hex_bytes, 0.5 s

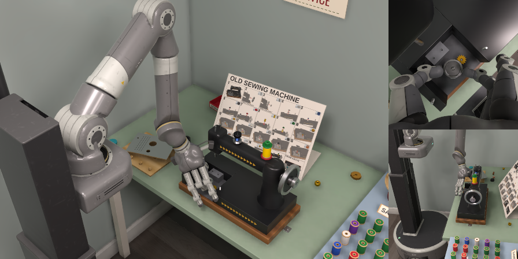R 16 1255 1293, 45 89 0, 0 0 -100, 41, tips 0 -34 158, 30 103 173, 0 31 160, -30 100 174. Base. Camera 1321, -1 62 79, 100 2 0

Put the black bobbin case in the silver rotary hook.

7515BA4BD80486B7EABDA8008008008008547A98008008008008637BA800800800
